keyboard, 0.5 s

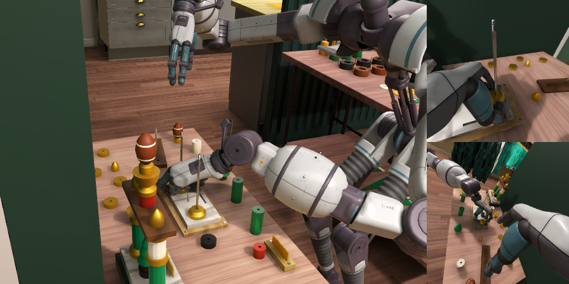R -66 407 1208, -1 100 -1, -19 -1 -98, 119, tips 22 -12 152, 34 128 154, 9 130 154. L -55 674 985, -20 86 46, 92 0 40, 23, tips 26 -28 133, 25 -87 135, 9 -56 79. Base. Camera 698, 3 47 88, 100 -6 0

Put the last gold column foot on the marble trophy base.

R> x40 thumb 0 18 0 index 0 -18 0 middle 0 -18 0 L> r2 z3 thumb 1 6 1 index -1 -7 1
